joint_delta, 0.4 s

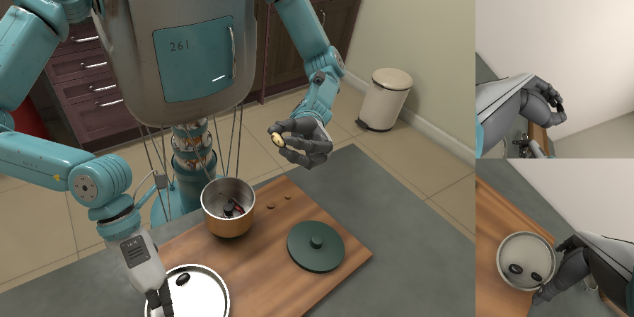R joints 52 50 -58 101 36 -62 48, 551 -270 83, 0 0 -100, 100 2 0, 70, tips 15 -12 123, 16 102 125, 6 44 74. L joints 38 23 -50 99 69 7 80, 535 -26 318, 7 -89 45, -99 -3 10, 20, tips 15 -27 124, 24 -60 126, 6 -63 126. Torso joints 313. Base. Camera 818 -258 633, -62 34 -70, 47 88 0

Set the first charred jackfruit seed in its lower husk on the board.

R496555536531639619404474t500521494i500486496m500500500 L501500499500500501500485t500495499i499503499m500504498 B500500500
